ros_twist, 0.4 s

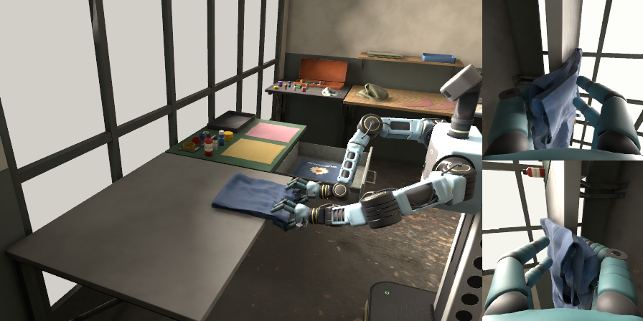R 623 -5 749, 98 -3 -22, -22 1 -98, 34, tips 19 -26 130, 19 24 130, -19 24 130, -19 -24 130. L 628 196 748, 98 -4 -22, 22 -1 98, 34, tips 19 27 131, 19 -24 130, -19 -24 130, -19 24 130. Base. Camera 357 1396 1512, 30 -86 -40, -94 -34 3

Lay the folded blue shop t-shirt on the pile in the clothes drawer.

right_twist: {linear: {x: -0.007, y: 0.000, z: 0.010}, angular: {x: 0.01, y: 0.02, z: 0.00}}
right_gripper: {position: 0.023}
right_thumb: {thumb_x: 0.000, thumb_y: 0.007, thumb_z: 0.001}
right_index: {index_x: 0.000, index_y: -0.012, index_z: -0.001}
right_middle: {middle_x: 0.000, middle_y: -0.010, middle_z: -0.001}
right_ring: {ring_x: 0.000, ring_y: 0.012, ring_z: -0.001}
left_twist: {linear: {x: -0.010, y: 0.000, z: 0.011}, angular: {x: 0.01, y: 0.03, z: 0.00}}
left_gripper: {position: 0.000}
left_thumb: {thumb_x: 0.000, thumb_y: -0.051, thumb_z: -0.018}
left_index: {index_x: 0.000, index_y: 0.071, index_z: -0.028}
left_middle: {middle_x: 0.000, middle_y: 0.072, middle_z: -0.028}
left_ring: {ring_x: 0.000, ring_y: -0.068, ring_z: -0.027}
cmd_vel: {linear: {x: 0.000, y: 0.000}, angular: {z: 0.000}}
